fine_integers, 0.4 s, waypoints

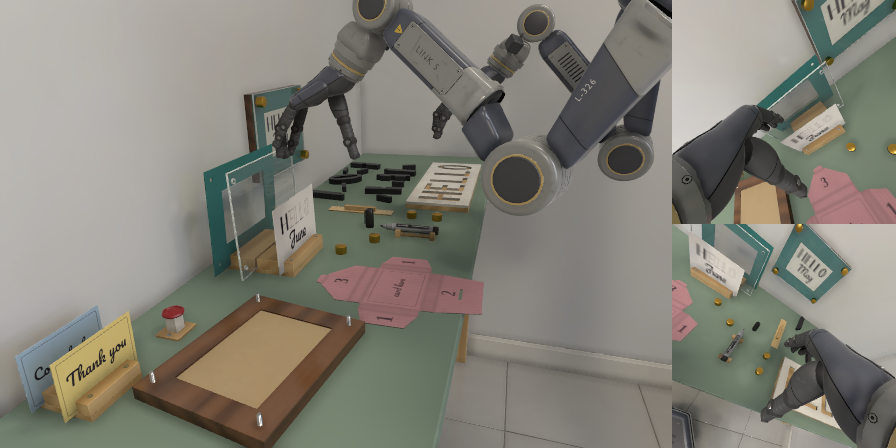R 380 -219 1021, 0 5 -100, 100 -3 0, 96, tips 15 -12 123, 21 106 124, 4 106 125, -13 107 122, -28 104 102. L 575 87 1041, 0 0 -100, -100 0 0, 96, tips 15 12 123, 21 -106 124, 4 -106 125, -13 -107 122, -28 -104 102. Base. Camera 256 795 1201, 36 -86 -35, -93 -37 -4
37959,-21852,102056,-22235,-21677,-523,9600,1494,-1202,12307,2111,10564,12424,394,10632,12533,-1255,10667,12163,-2816,10435,10223,57474,8726,104070,22214,-22208,-40,9600,1502,1198,12309,2112,-10566,12424,401,-10619,12530,-1257,-10691,12154,-2817,-10436,10223,0,0,0

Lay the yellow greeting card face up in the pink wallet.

39758,-10030,96876,-21867,-22498,-70,9600,1492,-1200,12307,2112,10562,12425,393,10631,12533,-1256,10666,12164,-2816,10434,10224,57462,8749,104071,22213,-22211,-20,9600,1501,1198,12309,2112,-10566,12424,401,-10619,12530,-1257,-10691,12154,-2817,-10436,10223,0,0,0
